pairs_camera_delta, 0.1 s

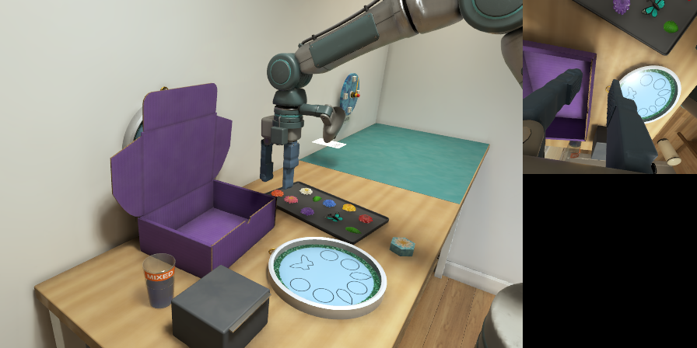R 57 19 837, -1 94 33, 81 21 -55, 44. Base. Camera 1292, 5 -93 -37

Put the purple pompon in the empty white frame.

position x=+35 y=+11 z=+50 rotation rx=-0.7 ry=+2.1 rz=-0.7 | base forward=+0 left=+0 turn_left=+0.0
